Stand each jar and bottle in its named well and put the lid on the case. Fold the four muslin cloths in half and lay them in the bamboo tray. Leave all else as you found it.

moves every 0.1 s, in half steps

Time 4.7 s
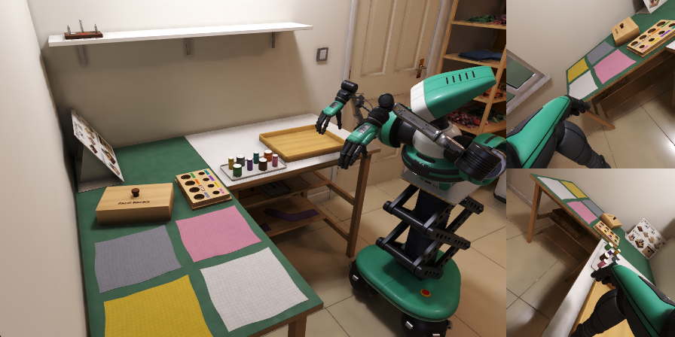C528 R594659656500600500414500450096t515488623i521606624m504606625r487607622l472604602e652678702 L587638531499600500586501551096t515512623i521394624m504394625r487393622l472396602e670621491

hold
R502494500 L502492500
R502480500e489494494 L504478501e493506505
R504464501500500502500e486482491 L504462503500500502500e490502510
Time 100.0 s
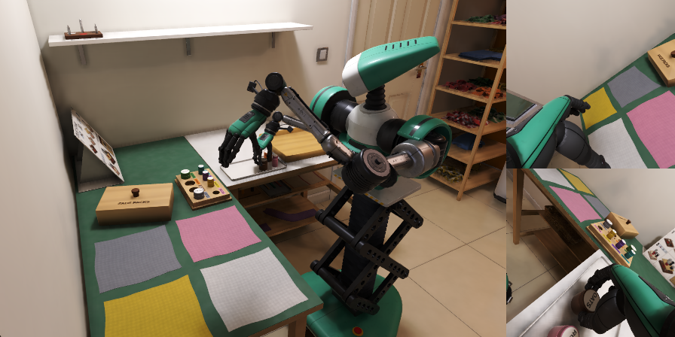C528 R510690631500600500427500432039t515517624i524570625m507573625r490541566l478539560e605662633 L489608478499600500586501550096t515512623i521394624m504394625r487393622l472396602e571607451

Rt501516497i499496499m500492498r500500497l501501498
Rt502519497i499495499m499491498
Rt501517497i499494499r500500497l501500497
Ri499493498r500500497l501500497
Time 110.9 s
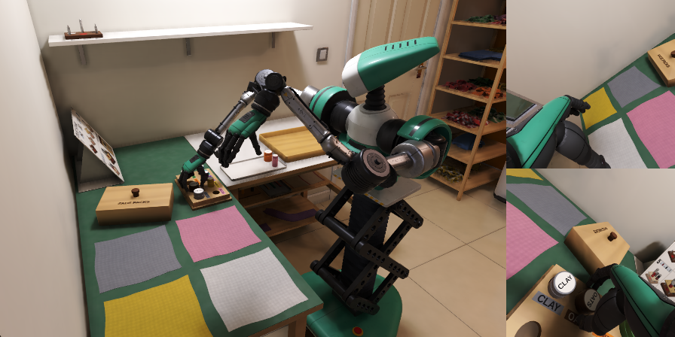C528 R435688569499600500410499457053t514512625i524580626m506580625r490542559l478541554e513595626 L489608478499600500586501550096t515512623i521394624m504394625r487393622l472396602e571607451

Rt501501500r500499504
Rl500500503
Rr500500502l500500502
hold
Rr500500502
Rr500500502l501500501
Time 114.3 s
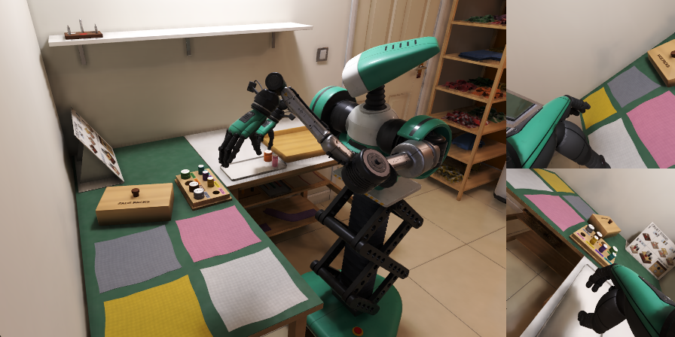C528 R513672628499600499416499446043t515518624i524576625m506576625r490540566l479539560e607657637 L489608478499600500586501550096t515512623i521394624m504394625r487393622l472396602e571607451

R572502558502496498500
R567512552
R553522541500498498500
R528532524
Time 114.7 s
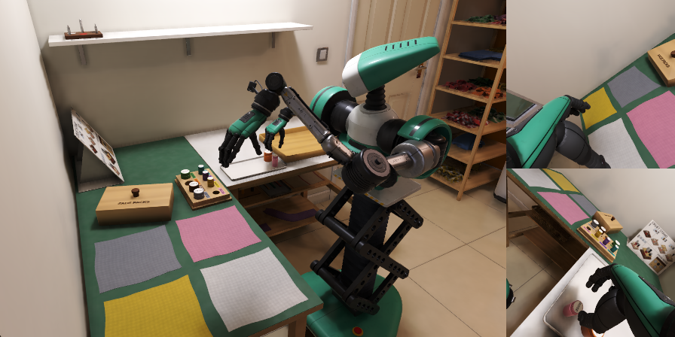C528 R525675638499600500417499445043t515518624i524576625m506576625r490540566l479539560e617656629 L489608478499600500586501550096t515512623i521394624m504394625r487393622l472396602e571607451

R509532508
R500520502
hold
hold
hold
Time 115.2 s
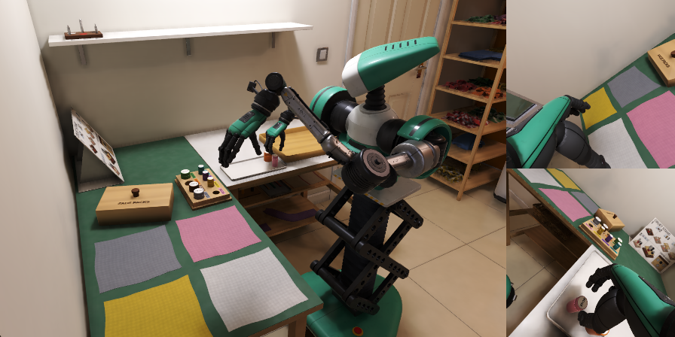C528 R525679638500600500417500445043t515518624i524576625m506576625r490540566l479539560e618656628 L489608478499600500586501550096t515512623i521394624m504394625r487393622l472396602e571607451

R502506500
R504516501
R504528501
R502532500
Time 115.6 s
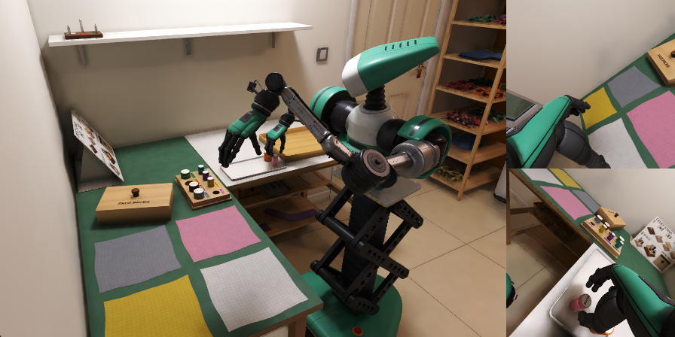C528 R526683638500600500417500445043t515518624i524576625m506576625r490540566l479539560e619657626 L489608478499600500586501550096t515512623i521394624m504394625r487393622l472396602e571607451

R500530500
R500522500
R500512500
hold
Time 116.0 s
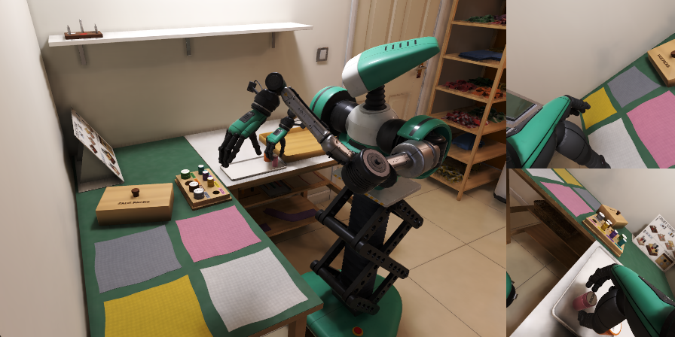C528 R526687638500600500417500445043t515518624i524576625m506576625r490540566l479539560e619658624 L489608478499600500586501550096t515512623i521394624m504394625r487393622l472396602e571607451

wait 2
Rt500506500i500496500m500495500
hold
Ri500496500m500495500
Rt500505500i500496500m500495500
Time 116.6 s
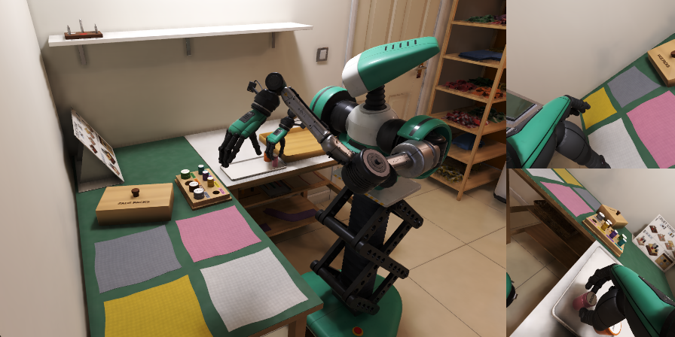C528 R526687638500600500417500445032t515524624i524572625m506570625r490540566l479539560e619658624 L489608478499600500586501550096t515512623i521394624m504394625r487393622l472396602e571607451

Ri500496500m500495500
Rt500504500i500496500m500495500
Rt500504500i500496500m500495500
Rt500505500i500496500m500495500
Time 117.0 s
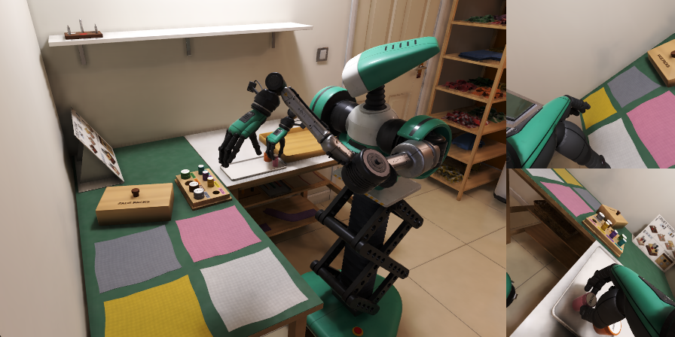C528 R526687638500600500417500445024t515527625i524567625m506566626r490540566l479539560e619658624 L489608478499600500586501550096t515512623i521394624m504394625r487393622l472396602e571607451

Rt499500500i500496501m500501500
Ri500496500m500501499
Ri500495500
Ri500494500
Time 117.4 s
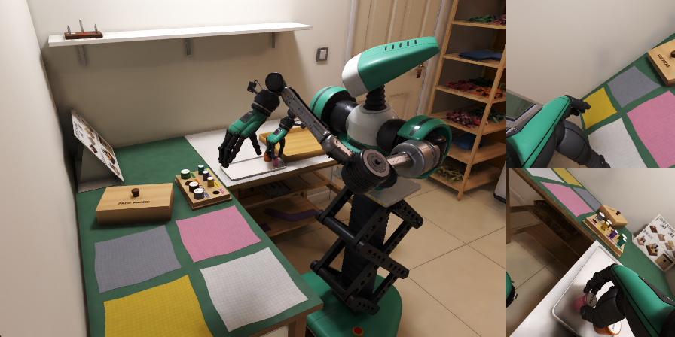C528 R526687638500600500417500445022t515527625i524562626m506566625r490540566l479539560e619658624 L489608478499600500586501550096t515512623i521394624m504394625r487393622l472396602e571607451

Ri500497500
Rt501508498i499498499m500498499r500500499l500500499
Rt502512497i499498498m500496499r500500497l501500497
hold
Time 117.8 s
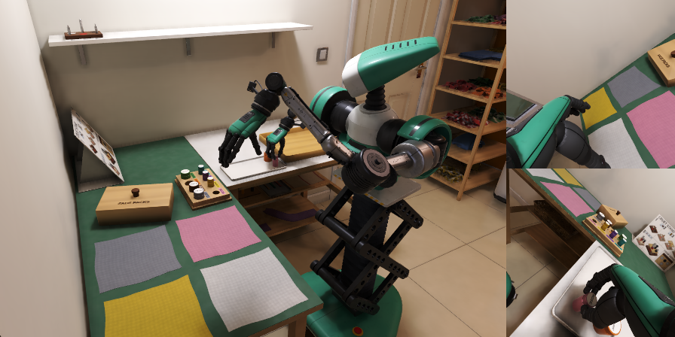C528 R526687638500600500417500445020t515529624i524562625m506566625r490540564l479539558e619658624 L489608478499600500586501550096t515512623i521394624m504394625r487393622l472396602e571607451

Rt501510498i499495498m500496499r500500497l501501497
Rt501511497i499493498m500494498r500500497l501500497
Rt501512497r500500497l500500498
Rr500500497l500500498
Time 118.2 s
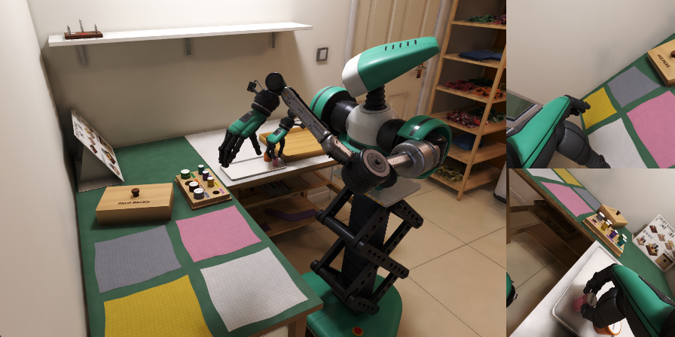C528 R526687638500600500417500445019t515530624i524561625m506566625r490540561l479539555e619658624 L489608478499600500586501550096t515512623i521394624m504394625r487393622l472396602e571607451

Rr500500497l500500498
R500494500l500501498
R500484500
R500472500r499501498l500501498
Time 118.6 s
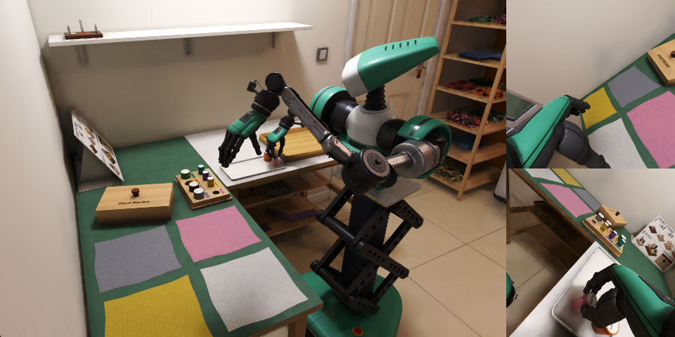C528 R526685638500600500417500445019t515529624i524561625m506566625r490540558l479540553e619658625 L489608478499600500586501550096t515512623i521394624m504394625r487393622l472396602e571607451

R500460500
R496450497
R490444490r500502499l500501499
R479454475
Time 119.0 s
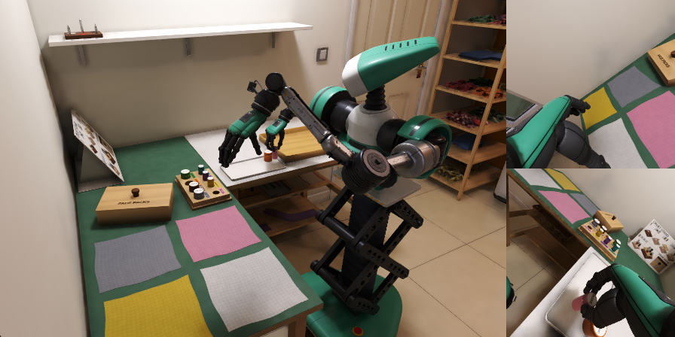C528 R524674637500600500417500445019t515529624i524561625m506566625r490542556l478541551e618656629 L489608478499600500586501550096t515512623i521394624m504394625r487393622l472396602e571607451

R465474460500502500500
R455490450
R453498448500502500500
R453500448500504500500
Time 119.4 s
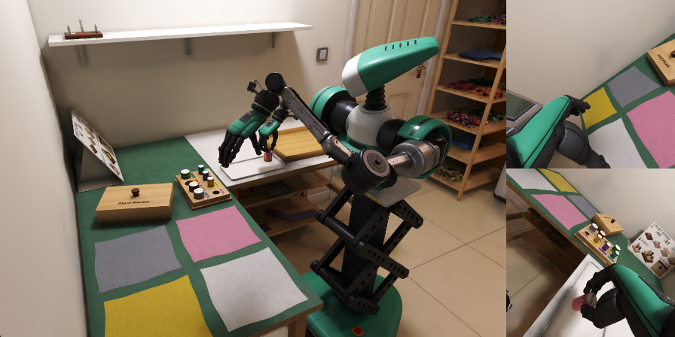C528 R516673628500600500416500446019t515529624i524561625m506566625r490542556l478542551e611656634 L489608478499600500586501550096t515512623i521394624m504394625r487393622l472396602e571607451

R453498448t501514496i499493498m499493497r500501500
R455498448500502502500t501516495i499492497m499492497
R456498446500502502500t501518495i498491497m500491497
R456498446
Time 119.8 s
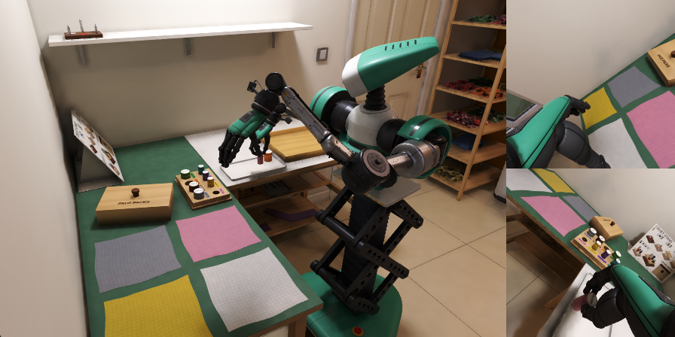C528 R506673616500600500415500448018t515530624i524560625m506565625r490543556l478542551e602657640 L489608478499600500586501550096t515512623i521394624m504394625r487393622l472396602e571607451

R453500448498502502500
R453500448498504502500
R455498448
R455498448500502502500e438492522
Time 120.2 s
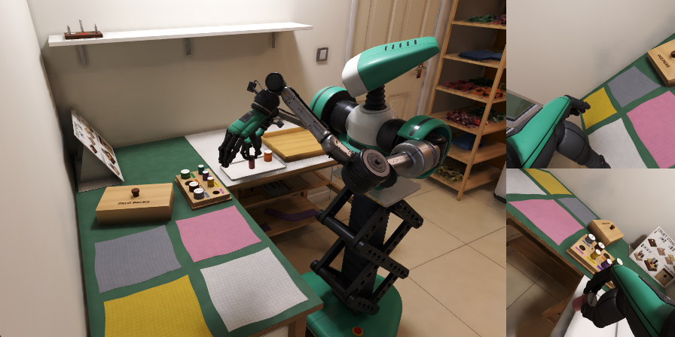C528 R496672605500600500414500449018t514530624i523561625m507565625r490543556l478542551e590658644 L489608478499600500586501550096t515512623i521394624m504394625r487393622l472396602e571607451

R453498448500502502500
R455500448500504502500
R455500448
R455500448500502502500
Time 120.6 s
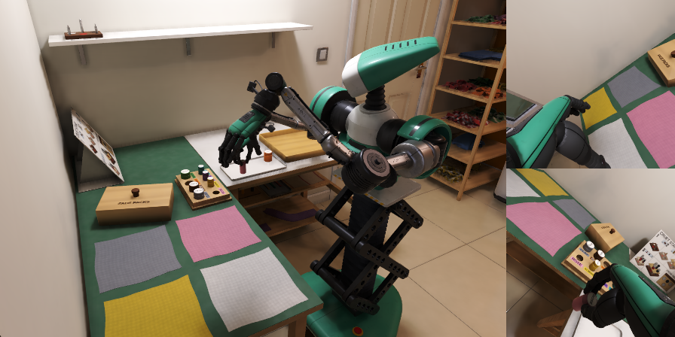C528 R486673594499600500413499451018t514530624i523561625m507565625r490543556l478542551e575656648 L489608478499600500586501550096t515512623i521394624m504394625r487393622l472396602e571607451

R453498448500502500500
R453498448500504500500
R455498448
R456500446498502502500
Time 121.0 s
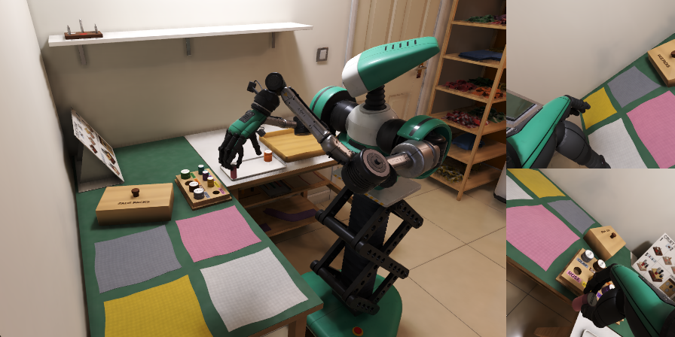C528 R476672583500600500412500453018t514530624i523561625m507565625r490543556l478542551e559652649 L489608478499600500586501550096t515512623i521394624m504394625r487393622l472396602e571607451

R456500446498502502500
R456500446e429458496
R453498448500502502500e428450493
R455498448500504502500e429448488
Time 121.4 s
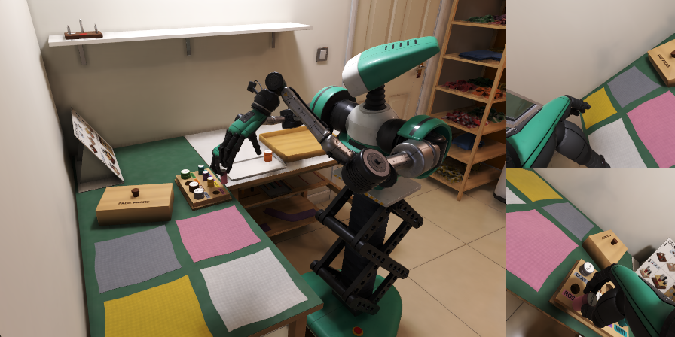C528 R466673572499600500411500455018t514530624i523561625m507565625r490543556l478542551e543643648 L489608478499600500586501550096t515512623i521394624m504394625r487393622l472396602e571607451

R457500448
R464506458498502502500
R475520472
R489526483
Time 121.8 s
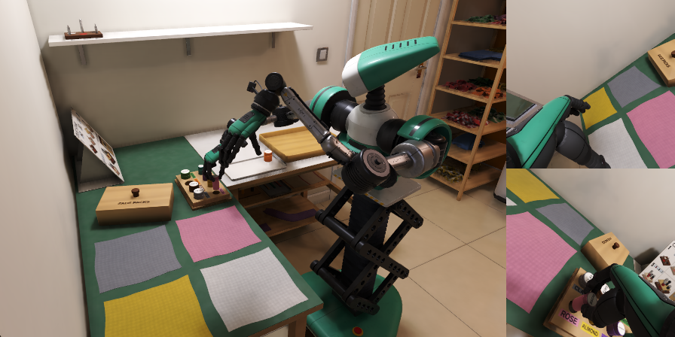C528 R459675564499600500410499456018t514530624i523561625m507565625r490543556l478542551e533638643 L489609478499600500586501550096t515512623i521394624m504394625r487393622l472396602e571607451

R497522493
R500514498t502511497i499495499m499493497
hold
hold
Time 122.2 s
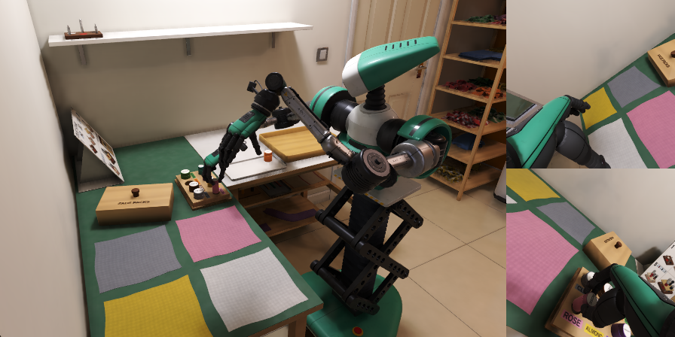C528 R459678564499600499410499456018t515530624i523561625m506565625r490543556l478542551e533640643 L489608478499600500586501550096t515512623i521394624m504394625r487393622l472396602e571607451

Ri499494498
hold
hold
R501502504
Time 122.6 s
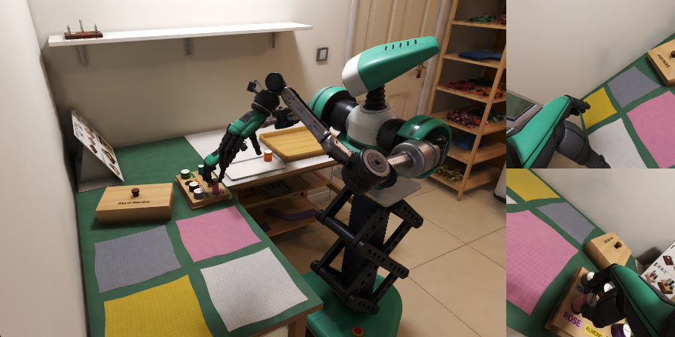C528 R459678564499600499410498456018t515529624i523561625m506565624r490543556l478542551e533640643 L489608478499600500586501550096t515512623i521394624m504394625r487393622l472396602e571607451

R503504507
hold
Rt500512497
hold
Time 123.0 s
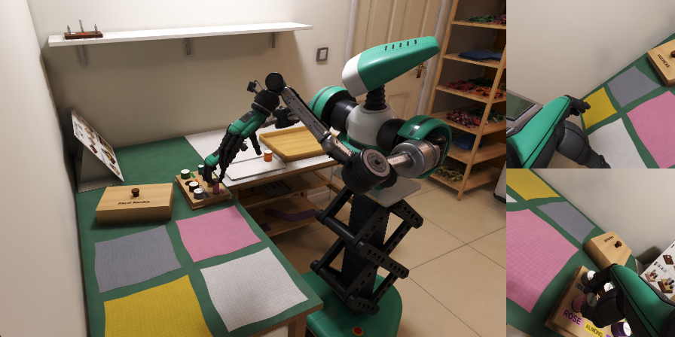C528 R459679565499600499410498456018t515529624i523561625m506565624r490543556l478542551e533640643 L489608478499600500586501550096t515512623i521394624m504394625r487393622l472396602e571607451

hold
R500500500
R500502500
R500504502
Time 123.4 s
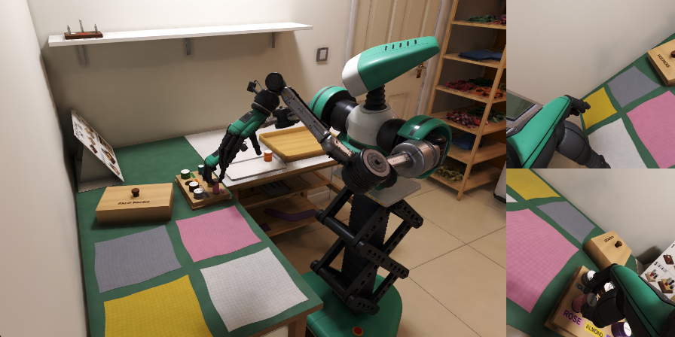C528 R459679565499600499410498456018t515529624i523561625m506565624r490543556l478542551e534640643 L489608478499600500586501550096t515512623i521394624m504394625r487393622l472396602e571607451

hold
R500502500
R500502500
R500504500
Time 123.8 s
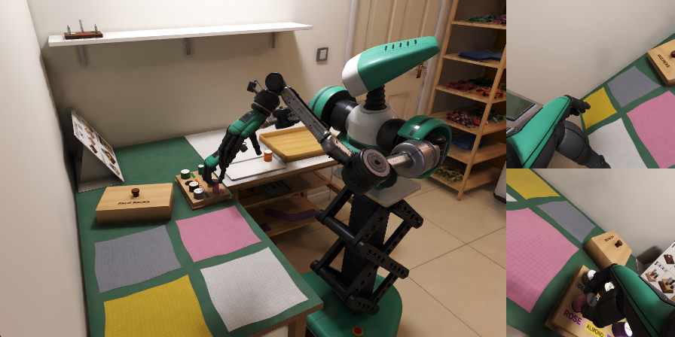C528 R459680565499600499410498456018t515529624i523561625m506565624r490543556l478542551e534640643 L489608478499600500586501550096t515512623i521394624m504394625r487393622l472396602e571607451

hold
R502502500
hold
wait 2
R500502500
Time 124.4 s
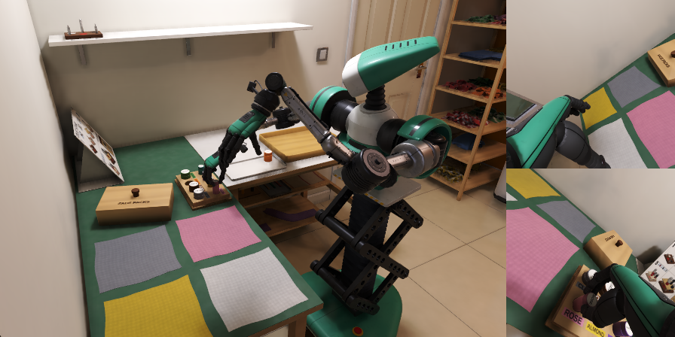C528 R459680565499600499410498456018t515529624i523561625m506565624r490543556l478542551e534640643 L489608478499600500586501550096t515512623i521394624m504394625r487393622l472396602e571607451

R500506500
R500508498
R500510498
R500510498t499512497
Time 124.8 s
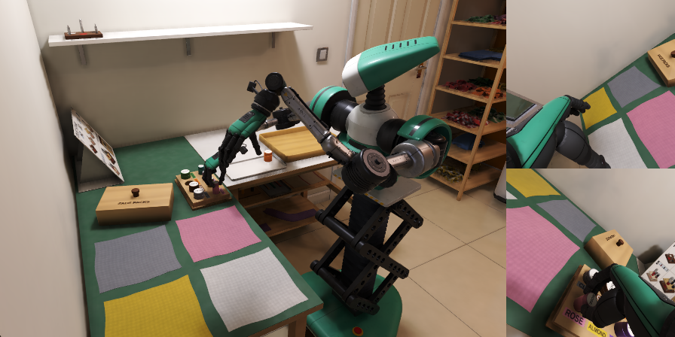C528 R459682565499600499410498456018t515529624i523561625m506565624r490543556l478542551e534641643 L489608478499600500586501550096t515512623i521394624m504394625r487393622l472396602e571607451

R502510500
R502508500
R500506500
R500504498
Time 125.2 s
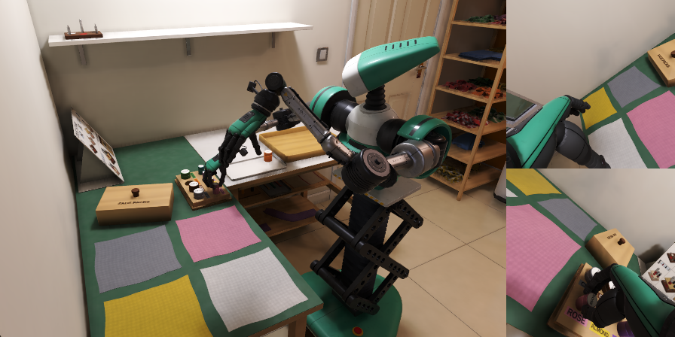C528 R459684565499600499410499456018t513529624i523560625m506565624r490543556l478542551e534642643 L489608478499600500586501550096t515512623i521394624m504394625r487393622l472396602e571607451

hold
hold
Rt502513497
Rt501509498i500497499m500495499
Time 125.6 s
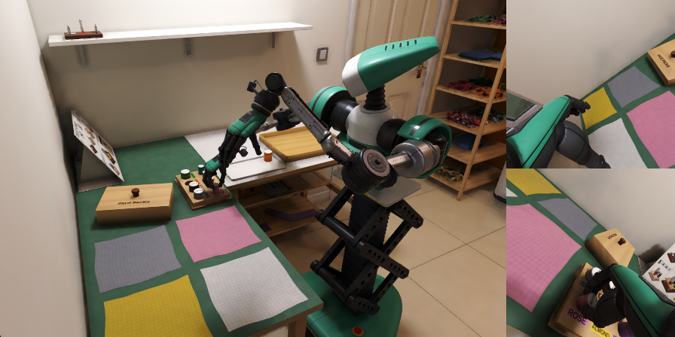C528 R459684564499600499410499456018t513529624i523560625m506565624r490543556l478542551e534642643 L489608478499600500586501550096t515512623i521394624m504394625r487393622l472396602e571607451

Rt500503499i500499499m500498499
Rt500499500i500501500m500501500
Rt500499500m500501500
Rt500498500i500502500m500502500
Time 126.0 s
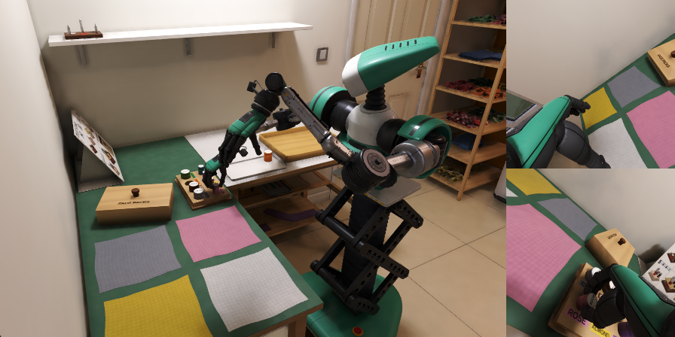C528 R459684564499600499410499456022t513527625i524561625m506567625r490543556l478542551e534642643 L489608478499600500586501550096t515512623i521394624m504394625r487393622l472396602e571607451

Rt500498500i500503500m500502500
Rt500495500i500508500m500506500r500499501l500499501
Rt501493499i500510500m500507500r500500503
Rm500505500r500498506l500499504
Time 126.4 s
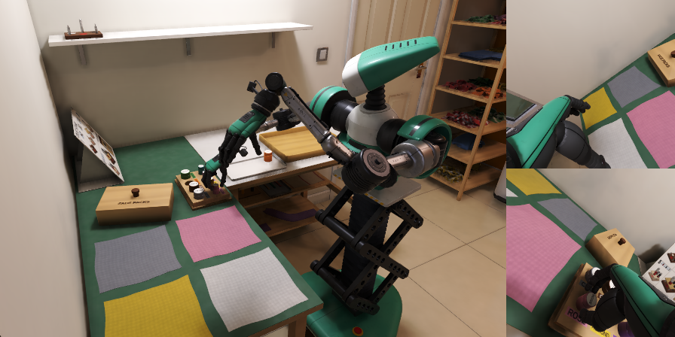C528 R459684564499600499410498456035t514521624i524570625m506573625r490543558l478541552e534642643 L489608478499600500586501550096t515512623i521394624m504394625r487393622l472396602e571607451

Rt501497500m501501500r500499503l501499503
Rr500497504l501499506
Rr500498504
Rt501501500l500499504
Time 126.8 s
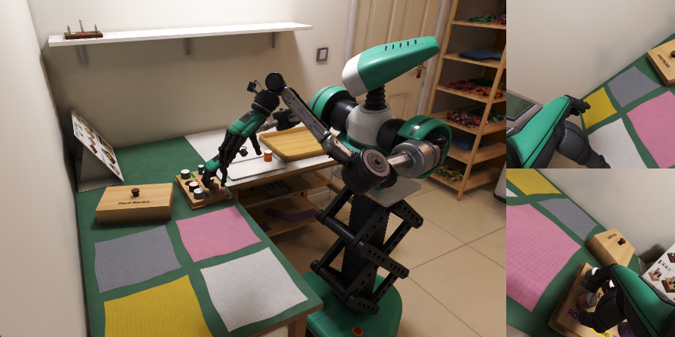C528 R459684564499600499410498456038t514520624i524573625m507573625r490539564l479539558e534642643 L489608478499600500586501550096t515512623i521394624m504394625r487393622l472396602e571607451

Rl500500502
Rr500501501
R500496500r500501501
R500482500
R502464502
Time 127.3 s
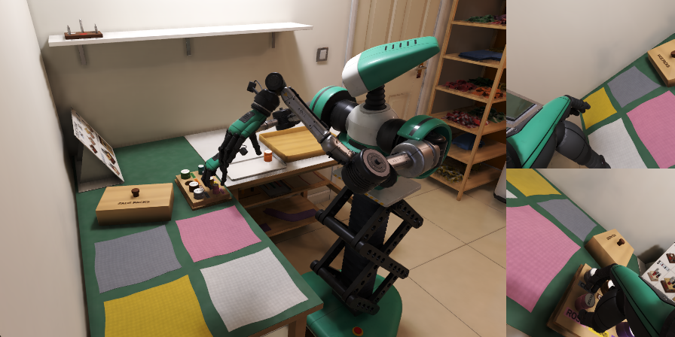C528 R459683564499600499410499456038t515520624i524573625m507573625r490540566l478539559e534642643 L489608478499600500586501550096t515512623i521394624m504394625r487393622l472396602e571607451

R506446511
R516440524t500497500i500504500m500503500
R528456540t500491500i500509500m500509500e536504524
R539482559t500490500i500510500m500510500e565548519
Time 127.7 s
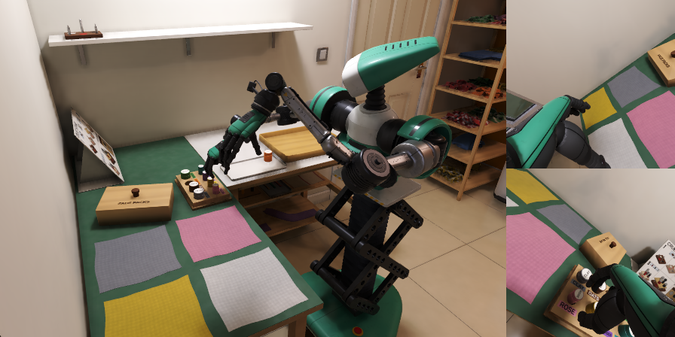C528 R463672571498600499410498456049t515515624i524579625m507579625r490540566l478539559e537638647 L489609478499600500586501550096t515512623i521394624m504394625r487393622l472396602e571607451

R546498575t500493500
R549500579
R551500582502502498500
R551500580
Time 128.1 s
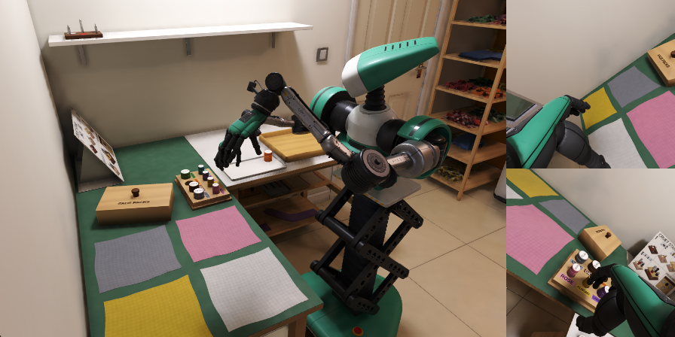C528 R474672587498600499410498456058t515510624i524583625m507584625r490540566l478539559e556650649 L489608478499600500586501550096t515512623i521394624m504394625r487393622l472396602e571607451

R549500579
R549502579
R551502580
R551500580
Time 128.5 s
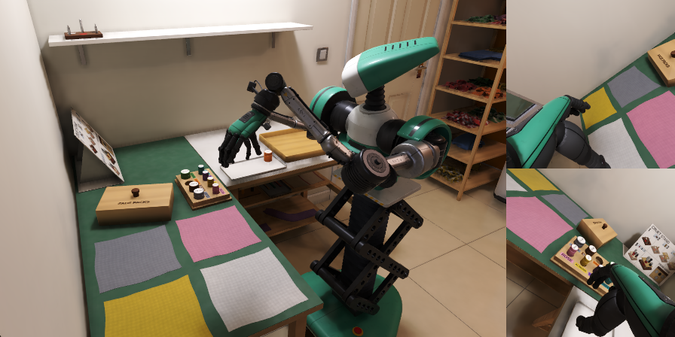C528 R484672603498600499410498456058t515510624i524583625m507584625r490540566l478539559e575656648 L489608478499600500586501550096t515512623i521394624m504394625r487393622l472396602e571607451

R551500580
R551502580
R551502580
R549502579500502498500
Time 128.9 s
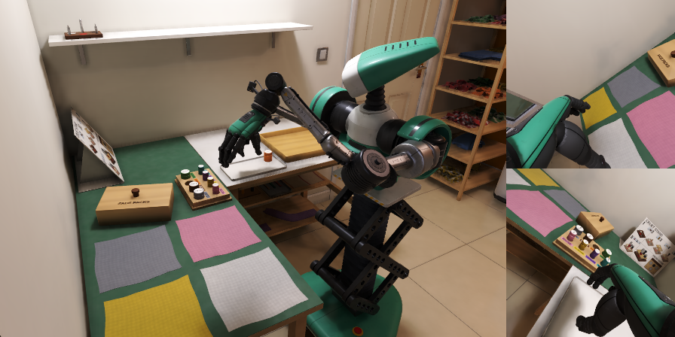C528 R495672620499600499410498456058t515510624i524583625m507584625r490540566l478539559e591658644 L489608478499600500586501550096t515512623i521394624m504394625r487393622l472396602e571607451

R550502577
R552500578
R551500580
R549500579502500498500
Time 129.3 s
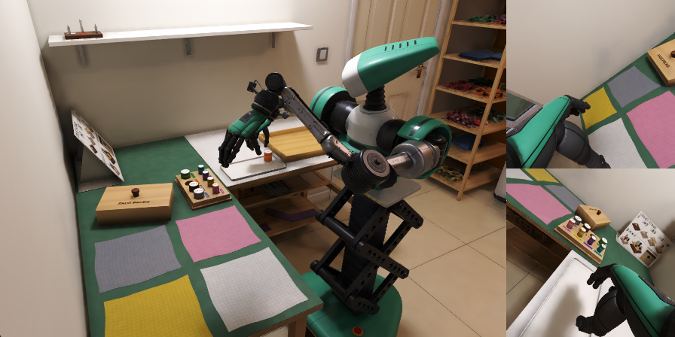C528 R506672636499600499410499457058t515510624i524583625m507584625r490540566l478539559e602658639 L489608478499600500586501550096t515512623i521394624m504394625r487393622l472396602e571607451

R550500577
R550502577
R545512570
R537524559500500498500
